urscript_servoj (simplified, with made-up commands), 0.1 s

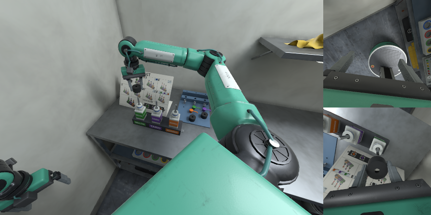R joints 96 48 -85 97 -85 100 -108, 606 -270 285, 0 -1 -100, 38 93 -1, 47. L joints 54 53 -60 129 73 -102 68, 437 233 118, 0 0 -100, 0 -100 0, 110. Torso joints 678. Base. Head -40 44. Camera 119 -51 632, 55 -46 -70, -64 -77 0
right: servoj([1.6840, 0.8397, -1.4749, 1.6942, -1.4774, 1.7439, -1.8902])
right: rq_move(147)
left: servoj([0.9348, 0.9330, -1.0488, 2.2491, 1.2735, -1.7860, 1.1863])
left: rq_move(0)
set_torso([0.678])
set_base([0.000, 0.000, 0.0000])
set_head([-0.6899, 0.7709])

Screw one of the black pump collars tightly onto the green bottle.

right: servoj([1.6606, 0.8355, -1.4676, 1.6941, -1.4918, 1.7262, -1.8997])
right: rq_move(167)
left: servoj([0.9276, 0.9321, -1.0421, 2.2492, 1.2705, -1.7881, 1.1843])
set_base([0.000, 0.000, 0.0003])
